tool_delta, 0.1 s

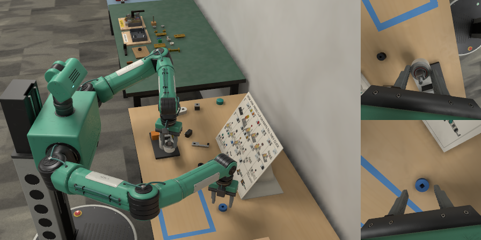R 161 1283 1156, 0 100 1, 95 0 -32, 60. L -60 1197 1429, -1 100 1, -95 -1 31, 48. Base. Camera 1325, 0 60 80, 100 1 0

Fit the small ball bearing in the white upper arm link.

R500500500 L499500495500500500500 B500500500
